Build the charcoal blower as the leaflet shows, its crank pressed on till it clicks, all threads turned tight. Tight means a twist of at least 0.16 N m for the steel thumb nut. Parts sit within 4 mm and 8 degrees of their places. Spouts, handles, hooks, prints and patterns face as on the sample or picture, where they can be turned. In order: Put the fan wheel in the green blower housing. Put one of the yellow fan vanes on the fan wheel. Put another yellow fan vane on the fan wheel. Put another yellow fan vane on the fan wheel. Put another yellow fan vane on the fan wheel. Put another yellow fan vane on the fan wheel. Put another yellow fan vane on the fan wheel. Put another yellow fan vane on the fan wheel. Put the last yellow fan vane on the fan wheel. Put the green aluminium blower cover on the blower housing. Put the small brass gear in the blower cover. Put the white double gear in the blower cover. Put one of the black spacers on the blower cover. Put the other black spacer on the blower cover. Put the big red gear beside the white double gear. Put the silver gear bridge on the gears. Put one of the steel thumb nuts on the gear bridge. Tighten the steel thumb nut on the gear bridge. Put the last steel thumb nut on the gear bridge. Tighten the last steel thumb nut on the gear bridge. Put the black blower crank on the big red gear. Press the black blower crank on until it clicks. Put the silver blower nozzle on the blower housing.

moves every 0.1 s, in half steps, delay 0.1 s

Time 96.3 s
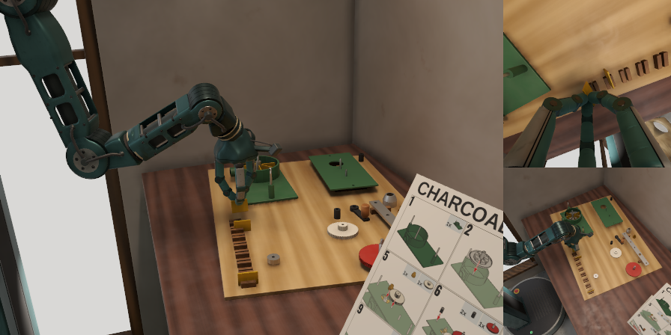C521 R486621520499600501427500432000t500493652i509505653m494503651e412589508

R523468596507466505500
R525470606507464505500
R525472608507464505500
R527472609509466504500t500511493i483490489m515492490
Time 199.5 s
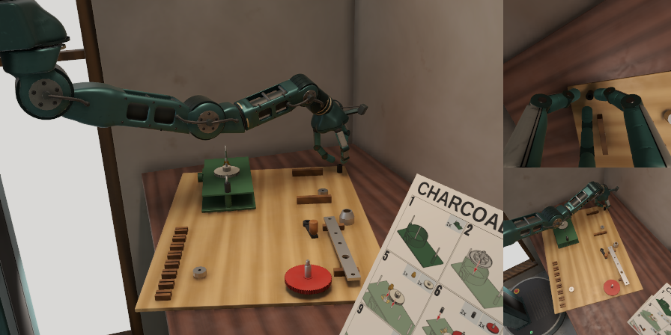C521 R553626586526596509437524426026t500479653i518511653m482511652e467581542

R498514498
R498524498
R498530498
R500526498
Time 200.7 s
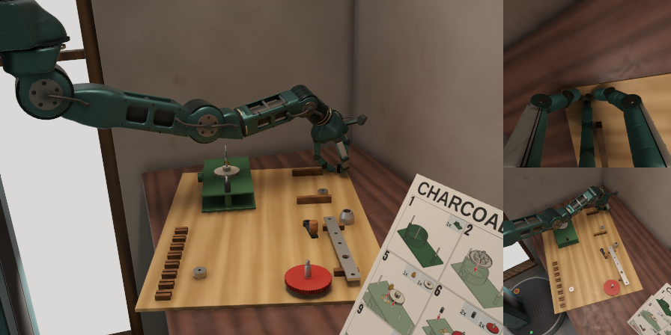C521 R553633586526596509437524426025t500479653i518510653m482510652e466583541

Rt500506500
Rt500506500i495497500m504498500
Rt500506500i495497500m504498500
Rt500506500i495497500m504498500
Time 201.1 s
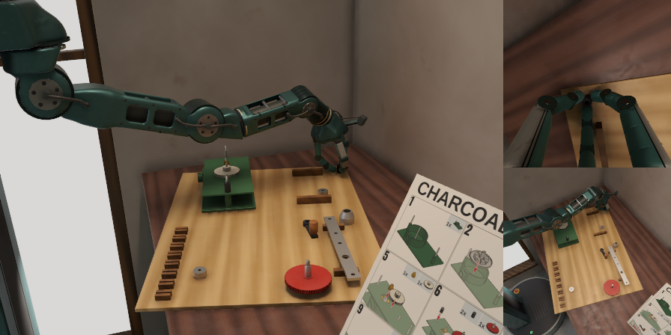C521 R553633586526596509437524426014t500486653i513508653m486508653e466583541

Rt500502499i498499499m501499500
Rt500507496i492495495m507496496
R500500500t500511493i485492491m513492492
R500492500t500514492i482490488m517490489e500494498
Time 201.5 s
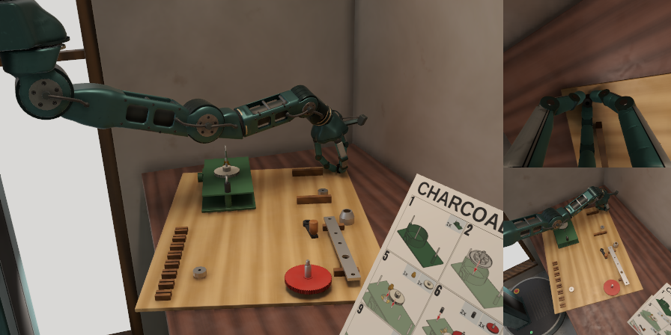C521 R553633586526596509437524426010t500488653i512507653m487507653e466583541

R500476500m516491490e500478498
R500460500t500512494e500462498
R500446500i483490489m515492491e500454498
R500446500e500456498
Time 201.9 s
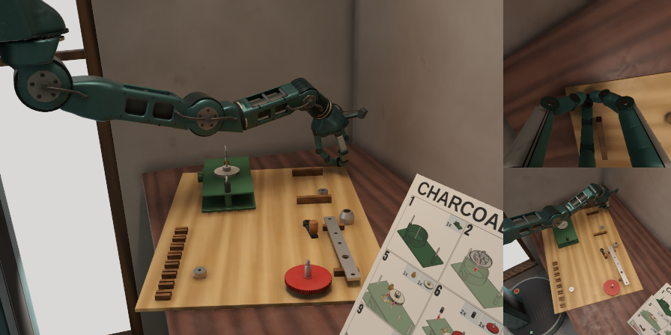C521 R553625586526596509437524426008t500489652i512507653m488507652e466577541

R500454500e500460498
R500460500e500460498
R500460500e500458498
R500458500e500458498
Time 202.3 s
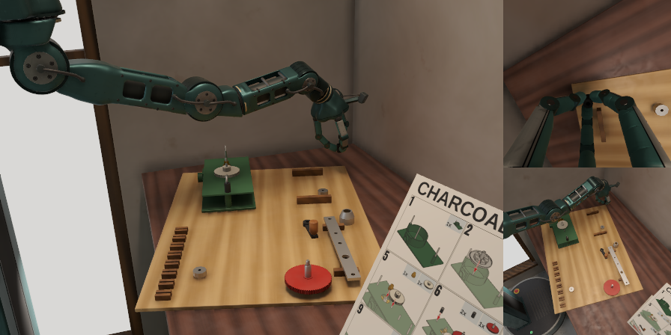C521 R553616586526596509437524426009t500489652i512507653m488507652e466568541

R500458500e500460498
R500468500e500462498
R500484500e500470498
hold
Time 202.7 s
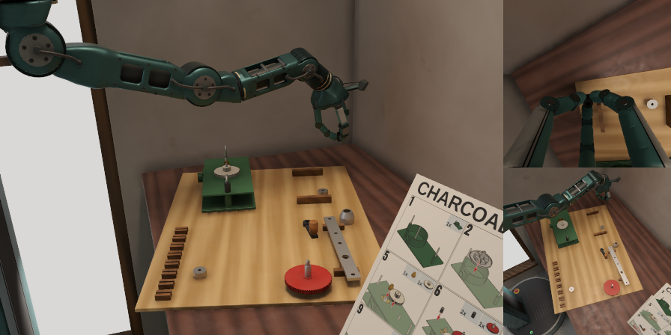C521 R553609586526596509437524426009t500489652i512507653m488507652e466560541

hold
hold
Ri482490489m515493491
Rm515493491
R492498500500498500500m515493491
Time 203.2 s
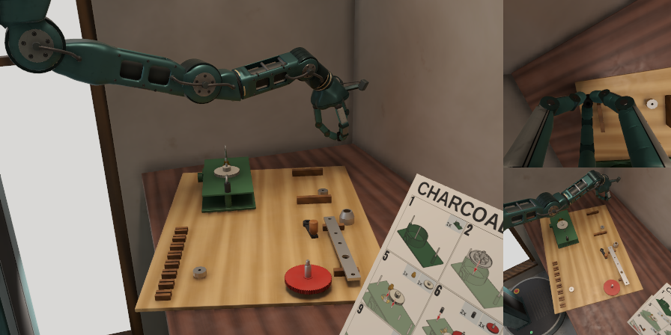C521 R553610586526596509437524426008t500489652i512507653m488507652e466560541

R484498501m515493492
R467498502502496500500m515493492
R451496503502496500500m515493492
R430496503500494500500m515493491
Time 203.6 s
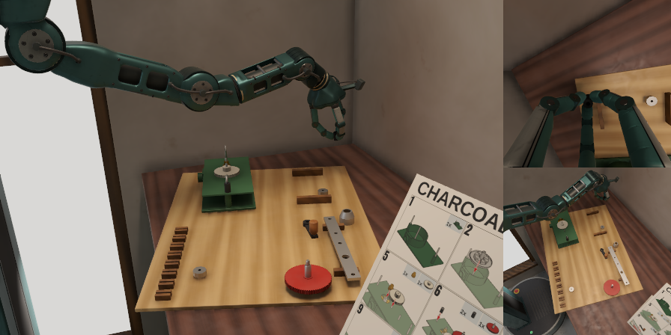C521 R548609586526596510439524425009t500489652i512507653m488507652e462570540

R414494502500492502500m516493491
R400494504500490502500m516493491
R391494504500488502500m515493491
R387494505500488502500m515493491
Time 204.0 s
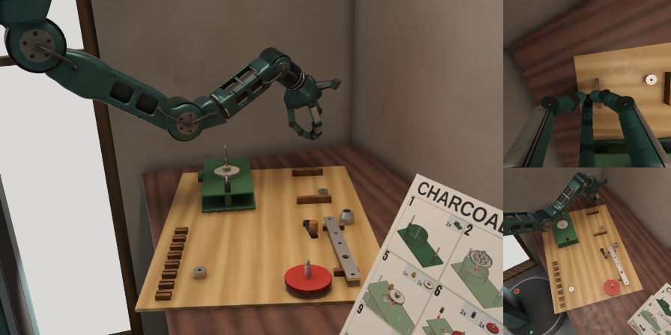C521 R533608587525596511443524422008t500489652i512507653m488507652e453583539

R387492505500486502500m516494492
R387492505500486502500m515494492
R387494505500484502500m516494492
R389494506500484500500m516494491
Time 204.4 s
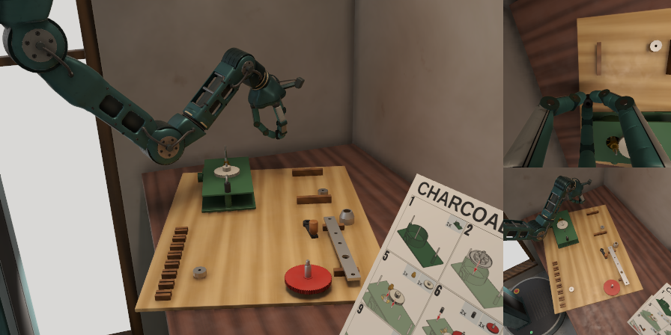C521 R506607588524596514451525416009t500489652i512507653m488507652e438598538

R391496506498484500500m516494491
R401498506498484502500m516494491
R418502505500486502500m516494491
R436504504500490502500m516494491
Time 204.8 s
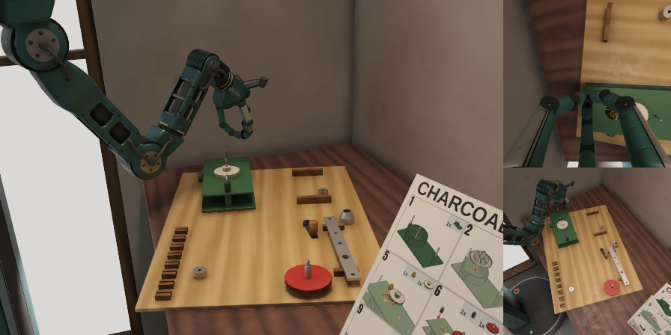C521 R484606589523596516461524411008t500489652i512507653m488507652e428604536

R453506503500492500500m516494491
R471508503500494500500t501511494m516494491
R486508501m516494491
R496504501t501511494m516494491
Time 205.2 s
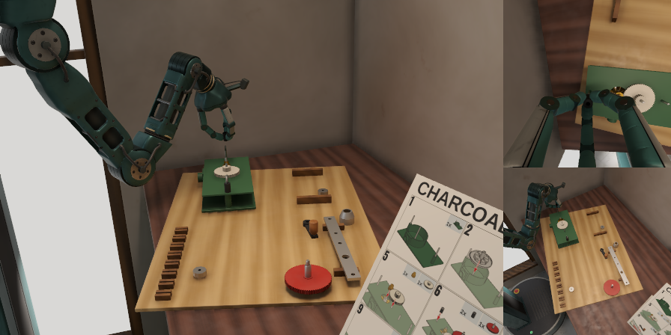C521 R476607589522596517466524409008t500489652i512507653m488507652e424606535

Rt501511494m516494491
Rt501511494i482490488m516494491
Rt501511494m516495491
Rt501511494m516495491
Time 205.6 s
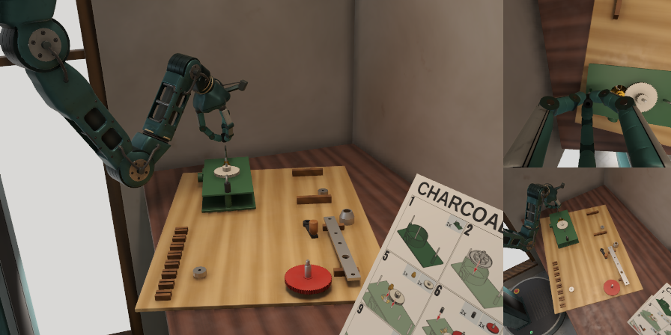C521 R475608589522596518466524409008t500489652i512507652m488507652e423606535

R500500500498500502500t501511494m516495491
R502500502495500503500m516495492
R503502505491500502500m516495492
R503502505487500504500m516495492
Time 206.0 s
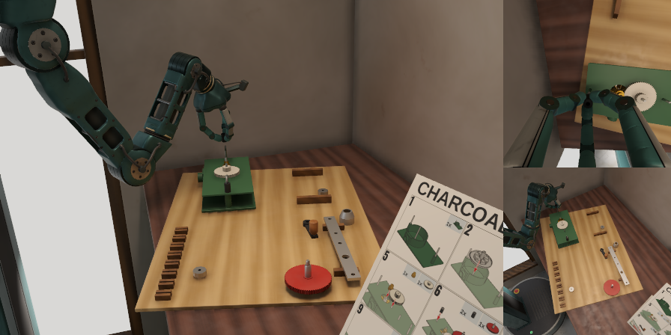C521 R475608590521597514465521409008t500489652i512507652m488507652e424605537

R501504504487500504500t501511494m516495491
R501504504487500504500t501511494m516495491
R500504502491500502500t501511494m516495491
R500502502496500501500t501511495m516495492
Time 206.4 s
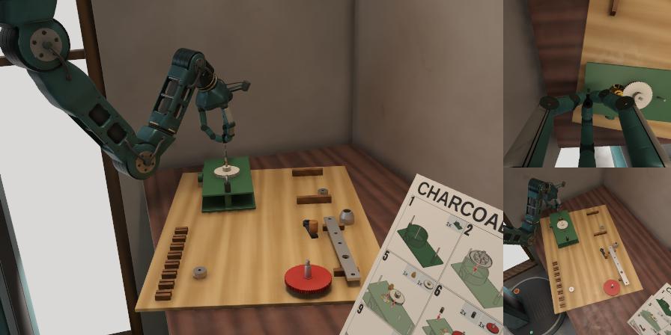C521 R475609590518598506465512407008t500489652i512507652m488507652e426603540

R500502500t501511495m516495492
Rt501511495m516495492
Rt501511494i482490488m516495491
Rt501511494m516495491
Rt501511494m516495491
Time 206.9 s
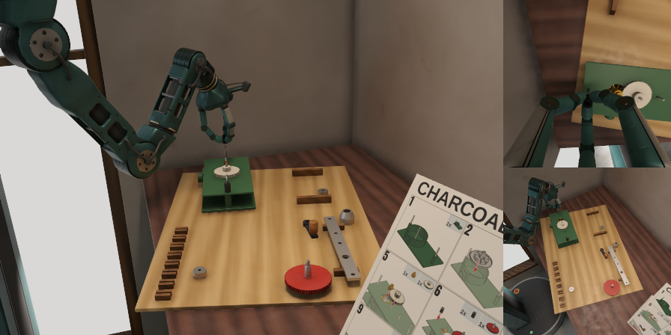C521 R475609590518598505465511407008t500489652i512507652m488507652e426603540

R500502500t501511495m516495492
R500504500502500502500t501511495m516495492
R500508500t501511495m516495492
R500512500504500501500t501511494m516495491
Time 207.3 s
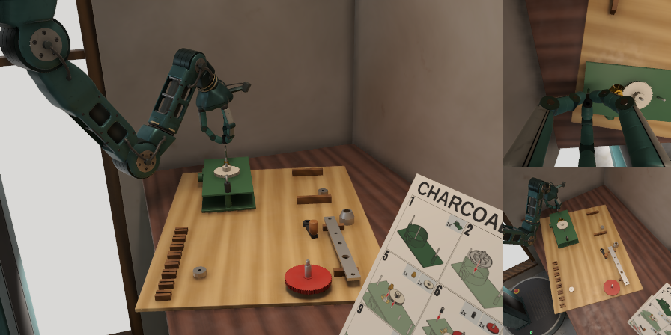C521 R475610590517598506465512407009t500489652i512507652m488507652e426603540

R500512500t501511494m516495491
R500508498t501511494m516495491
R500506498t501511495m516495492
Rt501511495m516496492
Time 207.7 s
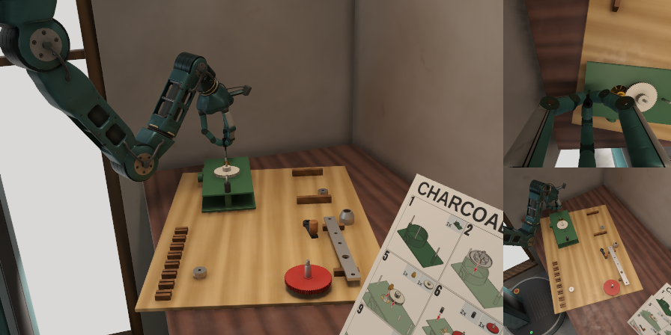C521 R475612590517598507465513407008t500489652i512507652m488507652e425604538

Rt501511495m516496492
Rt501511494m516496492
Rt501511494m516496492
R500504500t501511494m516496492
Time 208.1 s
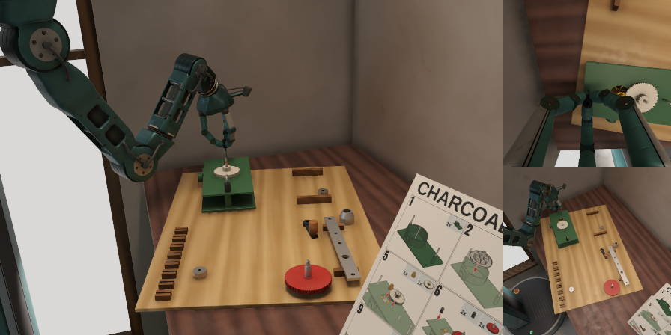C521 R476612590517598507465513407008t500489652i512507652m488507652e425605538

R500512500t501511495m516496492
R500524500t501511495m516496492
R500534500t501511495m516496492
R500534500t501511494m516496492
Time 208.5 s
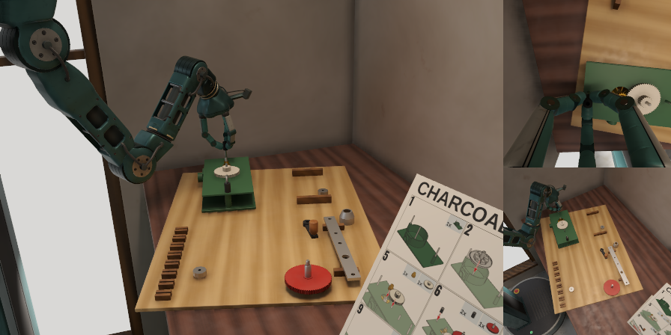C521 R476615590517598507465513407008t500489653i512507652m488507652e424605537

R498530500t501511494m516496492
R500520500t501511494m516496492
R500510500t501511494m516496492
R500504500t501511495m516496492
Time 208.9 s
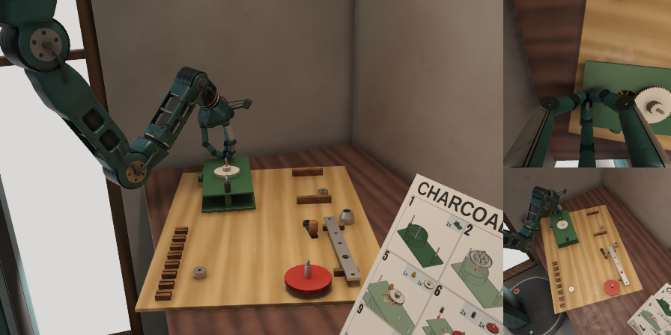C521 R476621590517598507465513407008t500489652i512507652m488507652e421607535

Rt501511495m516496492
Rt501511495m516496492
Rt501511494m516496492
Rt501509495i484491491m513496493
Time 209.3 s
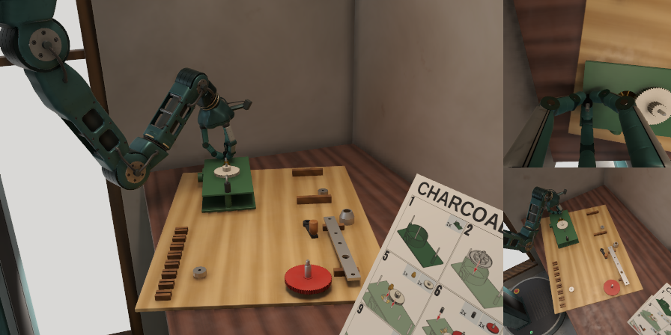C521 R475621590517598508465513407008t500489653i512507652m488507652e421607535

R500500500t500504498i493496496m506499497
Rt500499500i501500500m499500500
R502498500t500499500
Rt500498500i501501500m499501500
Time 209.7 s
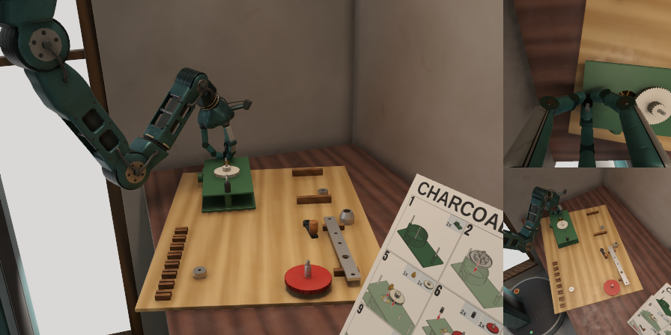C521 R475621590517598507465513407012t500487653i513508653m487508652e421607535

R500500500t500498500i501501500m498501500
Rt500495500i503502500m496502500
R500494500t500494500i504502500m495503500
R500488500i502501500m497502501
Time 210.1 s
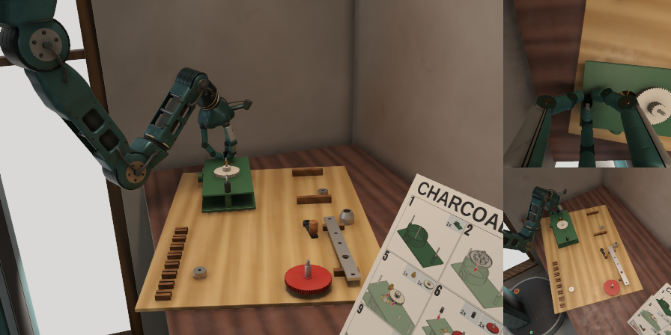C521 R475621590517598507465513407020t500483653i516509653m483510652e421607535

R500476500m500500501
R500466500
R503456493
R505454485500504502500
